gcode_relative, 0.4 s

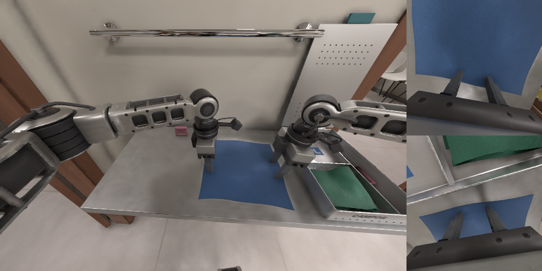R 375 -270 15, 3 12 -99, -98 21 0, 51. L 421 -62 15, -2 -11 -99, -98 21 0, 51. Base. Head -6 39. Camera 125 -8 369, 77 -8 -63, -10 -99 0

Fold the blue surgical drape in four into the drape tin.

T1 G91 G1 X-0.2 Y-0.9 Z-1.1 A0.0 B0.0 C0.0 S30.8
T2 G91 G1 X0.0 Y-0.9 Z-1.1 A-0.1 B-0.1 C0.1 S33.3
